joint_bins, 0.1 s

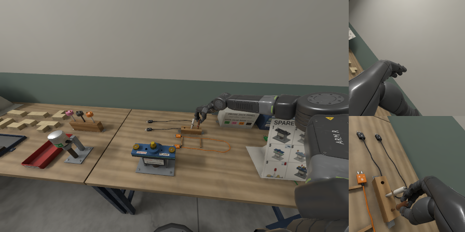R joints 102 53 -122 81 95 -32 8, 583 -329 936, 0 0 -100, 94 34 0, 3, tips 15 38 124, 24 59 125, 5 53 124, -10 41 57, -21 41 51. L joints 25 120 34 141 -114 50 -20, 333 183 1447, 71 -70 -8, -70 -68 -19, 96, tips 15 12 123, 21 -106 124, 4 -106 125, -13 -107 122, -28 -104 102. Torso joints 326. Base. Head -15 38. Camera 83 -23 1429, 75 -20 -63, -26 -97 0

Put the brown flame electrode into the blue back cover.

133 129 127 129 130 125 127 0 128 128 128 128 128 128 128 128 128 128 128 128 128 128 128 128 128 128 128 129 128 128 255 128 128 128 128 128 128 128 128 128 128 128 128 128 128 128 127 128 128 128 128 128
